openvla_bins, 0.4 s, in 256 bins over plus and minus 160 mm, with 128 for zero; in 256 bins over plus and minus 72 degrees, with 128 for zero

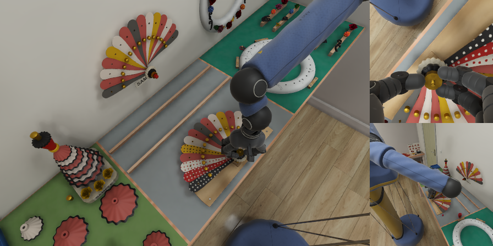R 212 115 781, 7 50 86, -99 -5 11, 16, tips 0 -21 158, 15 19 160, -15 18 160. Base. Camera 1590, -8 -51 -86

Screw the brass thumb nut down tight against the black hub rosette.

127 129 128 132 153 171 2 128 128 128 128 128 128 128 128 128 128 128 128
